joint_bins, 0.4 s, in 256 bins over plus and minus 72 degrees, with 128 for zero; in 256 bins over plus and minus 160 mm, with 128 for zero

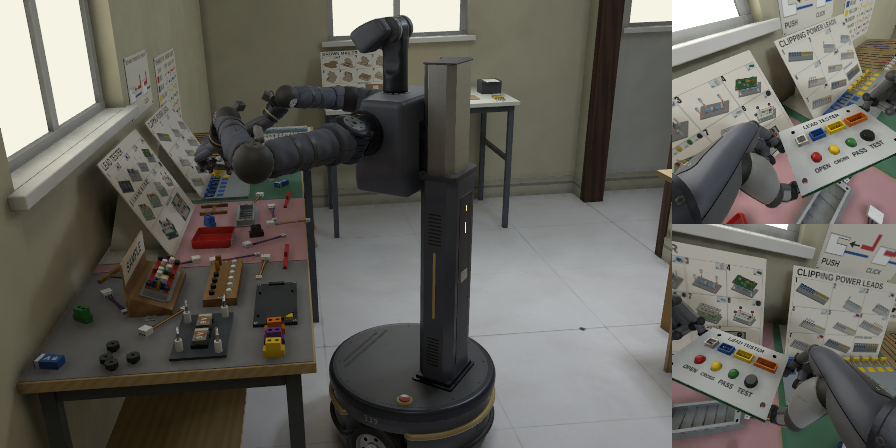R joints 90 15 -80 101 -119 69 -95, 513 126 156, -10 41 -91, 97 23 0, 29, tips 15 16 124, 15 78 125, 6 43 75, -10 40 66, -22 39 60. L joints 118 86 -107 127 -101 58 -115, 475 296 156, 8 -41 -91, -98 -21 0, 30, tips 15 -16 124, 15 -78 125, 6 -44 74, -10 -40 66, -22 -39 60. Torso joints 532. Base. Camera -851 1619 659, 53 -77 -35, -83 -56 -4

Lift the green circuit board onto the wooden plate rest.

128 128 128 128 128 128 128 78 127 127 128 128 128 128 128 128 128 128 128 128 128 128 128 128 128 128 128 128 128 128 79 128 128 128 129 127 128 128 128 128 128 128 128 128 128 128 128 128 128 131
